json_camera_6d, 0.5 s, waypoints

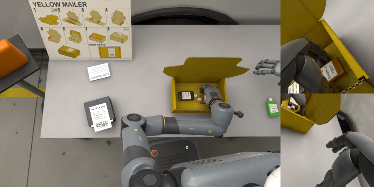R 577 -75 946, -4 14 99, -86 -50 4, 96, tips 17 -13 122, 29 106 123, 6 107 125, -18 107 121. L 332 26 1026, -2 26 97, -2 97 -26, 53, tips 16 -11 124, 27 -80 124, 6 -81 124, -16 -82 121. Base. Camera 1014, 1 -25 -97
{"right": {"position": [0.577, -0.075, 0.946], "rotation": [-0.503, 0.853, -0.140, -0.863, -0.504, 0.035], "gripper": 0.096, "thumb": [0.017, -0.013, 0.122], "index": [0.029, 0.106, 0.123], "middle": [0.006, 0.107, 0.125], "ring": [-0.018, 0.107, 0.121]}, "left": {"position": [0.332, 0.026, 1.026], "rotation": [1.000, 0.021, 0.013, -0.017, 0.966, -0.256], "gripper": 0.053, "thumb": [0.016, -0.011, 0.124], "index": [0.027, -0.080, 0.124], "middle": [0.006, -0.081, 0.124], "ring": [-0.016, -0.082, 0.121]}, "base": [0.000, 0.000, 0.000]}

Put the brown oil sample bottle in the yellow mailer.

{"right": {"position": [0.578, -0.076, 0.946], "rotation": [-0.503, 0.853, -0.141, -0.863, -0.504, 0.036], "gripper": 0.096, "thumb": [0.017, -0.013, 0.122], "index": [0.030, 0.107, 0.123], "middle": [0.006, 0.108, 0.125], "ring": [-0.018, 0.107, 0.121]}, "left": {"position": [0.330, 0.026, 1.029], "rotation": [1.000, 0.019, 0.018, -0.014, 0.965, -0.260], "gripper": 0.060, "thumb": [0.017, -0.010, 0.124], "index": [0.027, -0.087, 0.125], "middle": [0.006, -0.085, 0.125], "ring": [-0.016, -0.083, 0.121]}, "base": [0.000, 0.000, 0.000]}
